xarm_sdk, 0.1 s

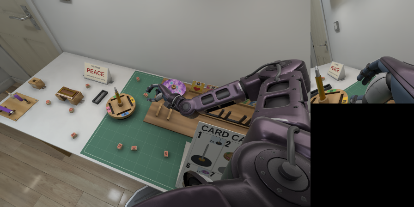R 488 -184 944, 49 66 -57, 87 -39 30, 28, tips 13 19 105, 20 59 105, 5 60 105, -8 34 55, -18 33 50. Base. Head -26 54. Camera 117 -35 1428, 53 -26 -81, -44 -90 0
arm.set_servo_cartesian([488.5, -183.9, 944.0, 151.9, -49.7, 88.0])
arm.set_gripper_position(298)
arm.move_thumb(13.0, 18.7, 104.7)
arm.move_index(19.8, 59.5, 105.2)
arm.move_middle(5.0, 59.7, 105.1)
arm.move_ring(-8.4, 33.8, 55.0)
arm.move_little(-18.0, 32.6, 50.0)
base.move(0.0, 0.0, 0.0)
head.move(-25.8, 53.9)

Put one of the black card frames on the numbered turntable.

arm.set_servo_cartesian([454.6, -227.7, 948.4, 148.5, -39.8, 91.0])
arm.move_thumb(12.9, 18.8, 104.7)
arm.move_index(20.6, 59.6, 105.2)
arm.move_middle(4.9, 59.6, 105.0)
arm.move_ring(-8.4, 33.7, 54.4)
arm.move_little(-17.8, 32.6, 50.0)
base.move(0.0, 0.1, 0.0)
head.move(-25.7, 53.8)
